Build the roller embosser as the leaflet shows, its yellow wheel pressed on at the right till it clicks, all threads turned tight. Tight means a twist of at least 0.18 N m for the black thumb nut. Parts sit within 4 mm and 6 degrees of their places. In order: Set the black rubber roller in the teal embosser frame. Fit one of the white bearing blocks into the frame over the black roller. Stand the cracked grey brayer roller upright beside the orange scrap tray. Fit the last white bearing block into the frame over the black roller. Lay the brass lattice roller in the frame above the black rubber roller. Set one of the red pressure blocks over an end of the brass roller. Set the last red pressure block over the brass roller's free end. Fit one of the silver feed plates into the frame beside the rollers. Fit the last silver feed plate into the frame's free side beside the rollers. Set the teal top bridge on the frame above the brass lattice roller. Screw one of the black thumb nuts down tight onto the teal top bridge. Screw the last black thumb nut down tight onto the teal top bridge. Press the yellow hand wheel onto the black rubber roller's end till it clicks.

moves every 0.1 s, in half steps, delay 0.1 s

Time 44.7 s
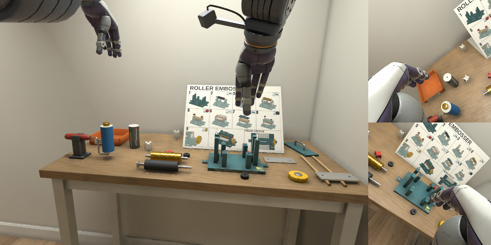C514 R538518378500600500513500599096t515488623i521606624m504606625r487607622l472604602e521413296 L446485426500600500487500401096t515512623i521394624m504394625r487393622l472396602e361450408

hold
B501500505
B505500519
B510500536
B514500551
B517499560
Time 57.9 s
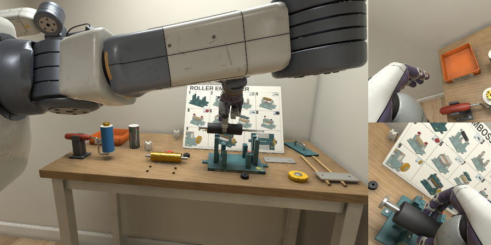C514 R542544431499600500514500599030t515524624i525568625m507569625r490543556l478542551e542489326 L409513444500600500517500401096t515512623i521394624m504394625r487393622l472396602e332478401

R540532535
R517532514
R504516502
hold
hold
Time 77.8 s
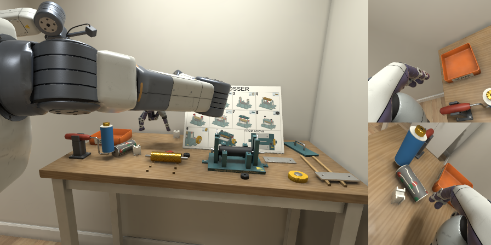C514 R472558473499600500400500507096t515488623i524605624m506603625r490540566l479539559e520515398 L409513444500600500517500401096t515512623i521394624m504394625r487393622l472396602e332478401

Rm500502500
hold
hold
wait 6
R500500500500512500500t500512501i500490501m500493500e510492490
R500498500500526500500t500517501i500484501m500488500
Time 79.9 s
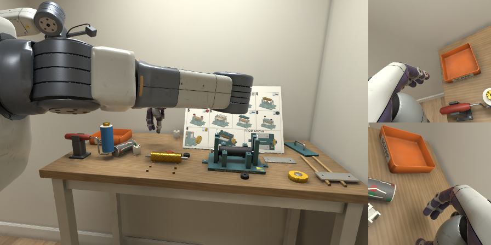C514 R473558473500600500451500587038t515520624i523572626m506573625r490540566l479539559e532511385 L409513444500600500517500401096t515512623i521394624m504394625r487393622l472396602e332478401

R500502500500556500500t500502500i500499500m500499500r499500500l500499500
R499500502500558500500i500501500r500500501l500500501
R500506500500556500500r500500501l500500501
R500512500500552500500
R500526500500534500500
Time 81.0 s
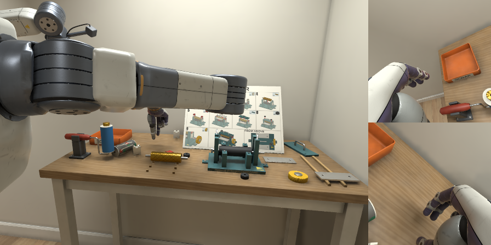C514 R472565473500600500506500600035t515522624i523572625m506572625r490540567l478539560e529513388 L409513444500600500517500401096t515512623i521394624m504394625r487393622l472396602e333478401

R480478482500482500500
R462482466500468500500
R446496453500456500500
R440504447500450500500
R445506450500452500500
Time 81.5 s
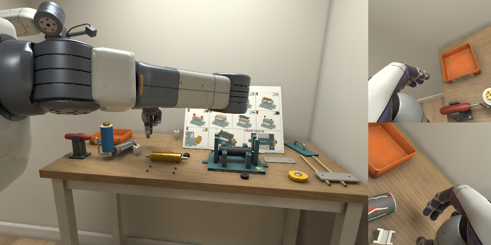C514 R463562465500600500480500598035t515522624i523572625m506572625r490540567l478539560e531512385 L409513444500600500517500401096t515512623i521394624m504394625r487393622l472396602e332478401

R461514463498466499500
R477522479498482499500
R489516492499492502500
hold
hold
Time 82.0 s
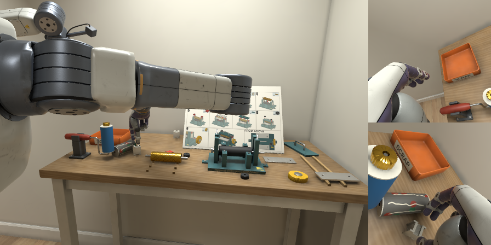C514 R456565458500600500460500592035t515522624i523572625m506572625r490540567l478539560e531513385 L409513444500600500517500401096t515512623i521394624m504394625r487393622l472396602e332478401

hold
R500518500
R499534502
R500538500
R502530501
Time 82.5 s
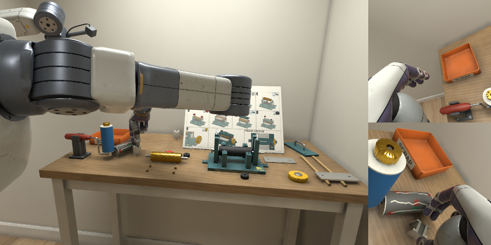C514 R456569458500600500460500591035t515522624i523572625m506572625r490540567l478539560e531514385 L409513444500600500517500401096t515512623i521394624m504394625r487393622l472396602e332478401

R500518500
hold
hold
hold
Rt500505500i500495500m500495500
hold
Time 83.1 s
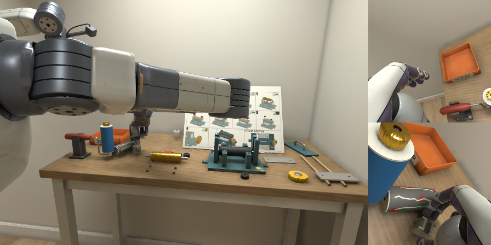C514 R456573458500600500460500591033t515523624i523571625m506571625r490540567l478539560e531515385 L409513444500600500517500401096t515512623i521394624m504394625r487393622l472396602e332478401

Rt500505500i500495500m500495500
Rt500504500i500495500m500495500
Rt500504500i500495500m500495500
Rt500504500i500495500m500495500
Rt500499500i500495500m500495500
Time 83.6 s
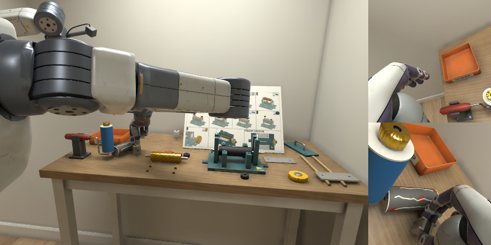C514 R456573458500600500460500591020t515529625i523563626m506563626r490540567l478539560e531515385 L409513444500600500517500401096t515512623i521394624m504394625r487393622l472396602e332478401

Rt500505499i500498499m500498499r500500499
Rt501514496i499496498m500495497r500500497l501500498
Rt502523493i499493497m499493496l501500497
R505490498500506500500t502522493i499491497m499491496r500500497
R514472496498512499500t502521493i499489497m499490496r500500497l501500497
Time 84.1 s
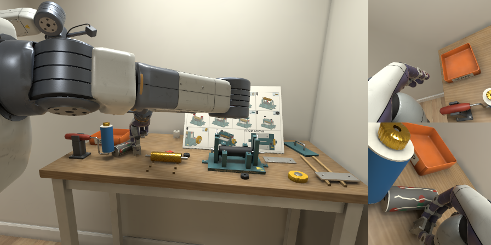C514 R456572458500600500461500592016t515531624i524562625m506562625r490540563l479539557e531515385 L409513444500600500517500401096t515512623i521394624m504394625r487393622l472396602e332478401

R533462493499526497500r500500497e512478486
R556462489497544496500r500500497l501500498
R572466484496556495500r500500497l500500498
R577466483496560495500
R579466484496560495500r500501497l500500498
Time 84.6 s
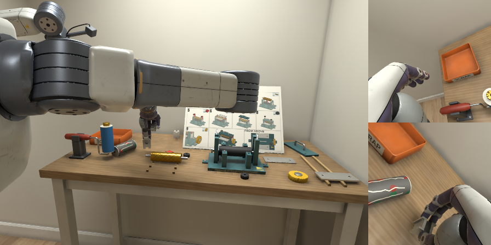C514 R469564456502600497494503600016t515531624i524562625m506562625r490540559l479539554e534511380 L409513444500600500517500401096t515512623i521394624m504394625r487393622l472396602e332478401

R581466485494562494500
R579466484494562494500
R580468482494562494500r499501499l500501499
R581468485493562496500
R583466486493562496500
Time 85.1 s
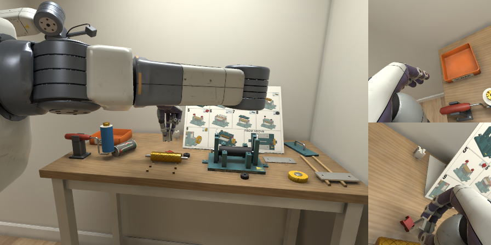C514 R492554450502600491552506585016t515531624i524562625m506562625r490541557l478540552e537507375 L409513444500600500517500401096t515512623i521394624m504394625r487393622l472396602e332478401

R581466485492562498500i498489496r500502499l500501499
R582466483494562499500
R580468482494562499500
R582466483494562499500
R572472484493554501500
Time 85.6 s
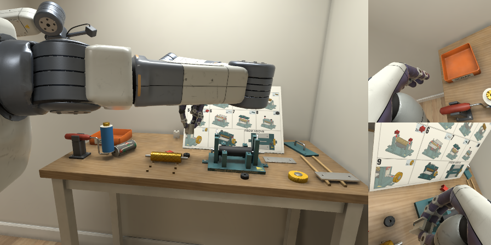C514 R513545446496599486589510544016t515531624i524561625m506562625r490543556l478541551e538505373 L409513444500600500517500401096t515512623i521394624m504394625r487393622l472396602e332478401

R553478490493540501500
R539484491496530500500e501492503
R533486493496526498500e502488501
R536486492498526499500e501476498 Le500500500
R539490491497530501500e501468498 Le498500499
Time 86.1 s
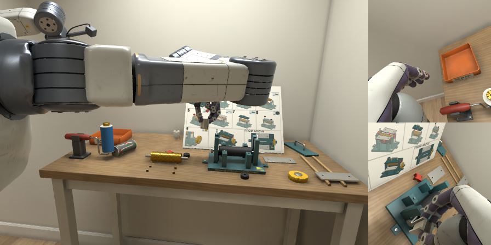C514 R524540443491598484598511515016t515531624i524561625m506562625r490543556l478541551e538502372 L409513444500600500517500401096t515512623i521394624m504394625r487393622l472396602e332478401

R546492491497534501500e500466496 Le500500500
R546494491496534500500e499468497 Le502500501
R539508491496528500500e498478499
R525530495497518501500
R513534498498508499500
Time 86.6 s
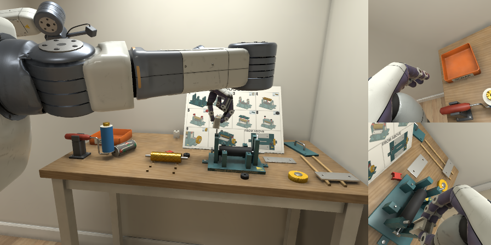C514 R534542441486598484599512489016t515531624i524561625m506562625r490543556l478541551e538496372 L409513444500600500517500401096t515512623i521394624m504394625r487393622l472396602e332478401

R505520498
hold
hold
hold
R498506499502502501500
R499510497502504501500
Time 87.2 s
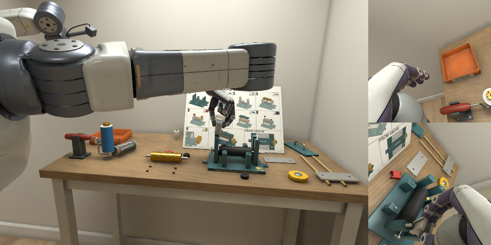C514 R535544441487598484599511487016t515531624i524561625m506562625r490543556l478541551e538496372 L409513444500600500517500401096t515512623i521394624m504394625r487393622l472396602e332478401

R499512497
R500510500500502500500
R497506501
R496502503t504521492l500501500
R497500505
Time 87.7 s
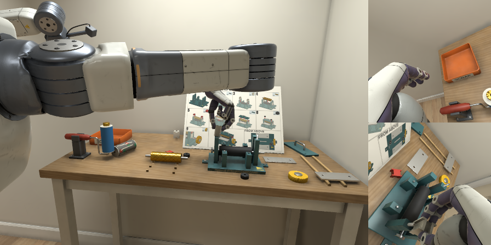C514 R534547441486598485598512485016t515531624i524561625m506562625r490543556l478541551e538497371 L409513444500600500517500401096t515512623i521394624m504394625r487393622l472396602e332478401

R499500506
R498502504504500497500
R498504499507500495500
R496508495512500491500
R495510493513502489500
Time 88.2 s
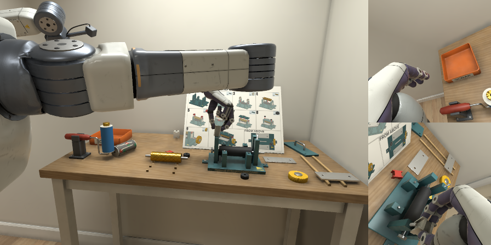C514 R534547441488598487598510485016t515531624i524562625m506562625r490543556l478542551e538497371 L409513444500600500517500401096t515512623i521394624m504394625r487393622l472396602e333478401

R497508494509502491500
hold
hold
R501502498
R502496501
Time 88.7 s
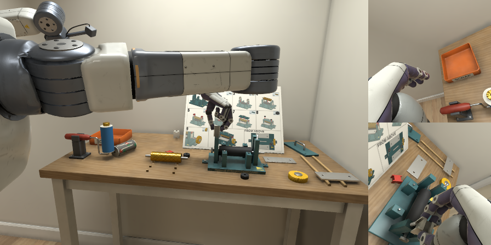C514 R533547441494600494599505485016t516531624i524561625m506561624r490543556l478542551e539498369 L409513444500600500517500401096t515512623i521394624m504394625r487393622l472396602e332478401

R504492502495498504500
R506490501491498509500
R506488501488498509500t502521493i497489496m500491497
R506490501488500509500
R504494500
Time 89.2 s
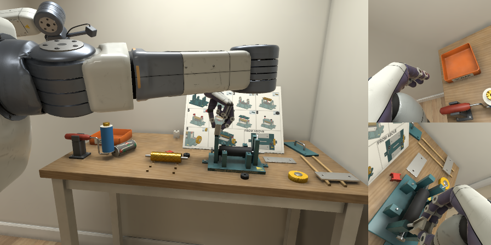C514 R534545441488599487599510486016t516531624i523561625m506561625r490543556l478542551e539497371 L409513444500600500517500401096t515512623i521394624m504394625r487393622l472396602e332478401

hold
hold
R501506498500494500500
R501514498502490501500
R501514498
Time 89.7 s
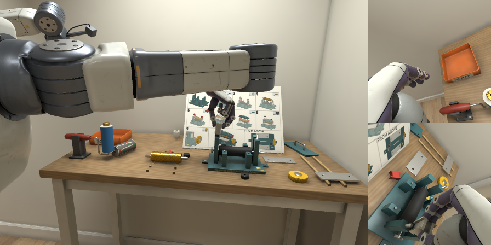C514 R535545441487598485599511488016t516531624i522562625m506561625r490543556l478542551e539497370 L409513444500600500517500401096t515512623i521394624m504394625r487393622l472396602e332478401

R501510498
R497506501
R494506503
R494506506
R499506506
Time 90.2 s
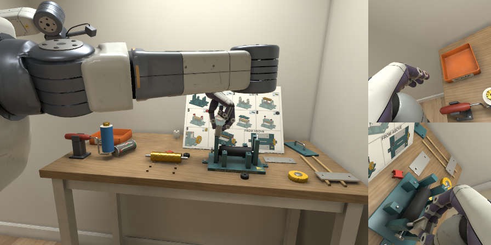C514 R534547441487598486599512490016t515531624i522562625m506561625r490543556l478542551e539497370 L409513444500600500517500401096t515512623i521394624m504394625r487393622l472396602e332478401

R501504503502500496500
R498506499506500494500
R497508494512502491500
R496508491515502490500
R498506495509500491500
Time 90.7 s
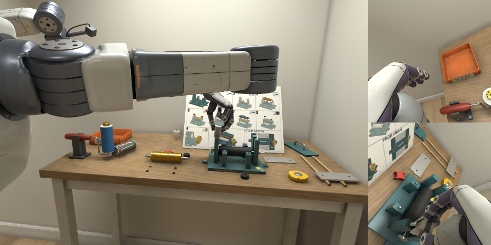C514 R534548441491599490599508490016t515531624i522562625m506561625r490543556l478542551e539498369 L409513444500600500517500401096t515512623i521394624m504394625r487393622l472396602e332478401

hold
Rt501521493i499489496
hold
hold
R497508496508500493500
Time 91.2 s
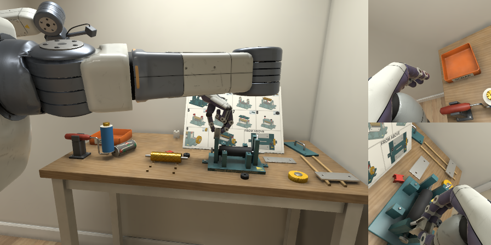C514 R534549440495600494599505490016t515531624i523561625m506561625r490543556l478542551e540499368 L409513444500600500517500401096t515512623i521394624m504394625r487393622l472396602e332478401

R494520494516500488500
R496538495513500489500
R499550497
R500546500
R500536500
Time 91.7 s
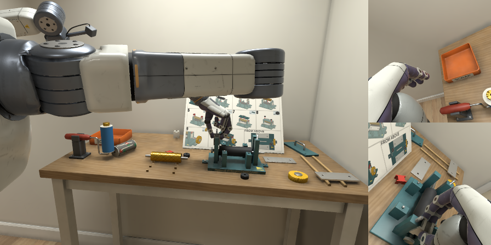C514 R533557440501600501599499490016t515531624i523561625m506561625r490543556l478542551e541501366 L409513444500600500517500401096t515512623i521394624m504394625r487393622l472396602e332478401

R500520500
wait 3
Rt501516496i500492498m500493497
Rt500505499i500497499m500497499
Rt500499500i500501500m500501500
Rt500497500i499503500m500503500
